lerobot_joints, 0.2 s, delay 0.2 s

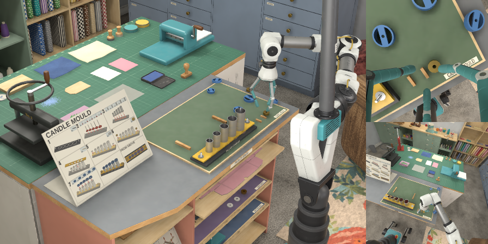R joints 117 71 -101 116 -81 94 16, 436 -288 927, 0 1 -100, -88 -47 -1, 49, tips 0 -31 200, 27 15 200, -27 15 199. Torso joints 255. Base. Camera -684 1620 2275, 54 -64 -55, -76 -65 1
{"j1.pos": 117.0, "j2.pos": 71.3, "j3.pos": -101.0, "j4.pos": 115.8, "j5.pos": -81.0, "j6.pos": 94.0, "j7.pos": 16.4, "grip.pos": 28, "thumb_x.pos": 0.0, "thumb_y.pos": -31.0, "thumb_z.pos": 199.5, "index_x.pos": 26.9, "index_y.pos": 15.2, "index_z.pos": 199.7, "middle_x.pos": -26.9, "middle_y.pos": 15.5, "middle_z.pos": 199.5, "t1.pos": 255.3, "forward.pos": 0.0, "left.pos": 0.0, "turn_left.pos": 0.0}

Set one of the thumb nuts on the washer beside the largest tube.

{"j1.pos": 116.5, "j2.pos": 73.9, "j3.pos": -100.8, "j4.pos": 115.2, "j5.pos": -82.3, "j6.pos": 95.1, "j7.pos": 10.3, "grip.pos": 28, "thumb_x.pos": 0.0, "thumb_y.pos": -30.3, "thumb_z.pos": 199.8, "index_x.pos": 27.4, "index_y.pos": 15.3, "index_z.pos": 199.6, "middle_x.pos": -26.2, "middle_y.pos": 15.1, "middle_z.pos": 200.2, "t1.pos": 255.3, "forward.pos": -0.1, "left.pos": 0.1, "turn_left.pos": 0.0}
